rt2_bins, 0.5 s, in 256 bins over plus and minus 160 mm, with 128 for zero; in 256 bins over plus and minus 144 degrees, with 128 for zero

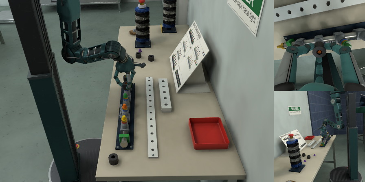R 285 -82 119, 0 0 -100, -79 -62 0, 33, tips 0 -25 152, 21 12 152, -22 13 152. Base. Camera 138 -1230 895, 14 80 -58, 98 -20 -3

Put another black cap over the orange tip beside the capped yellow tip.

0 128 128 120 128 128 128 224 128 128 128 128 128 128 128 128 128 128 128 128
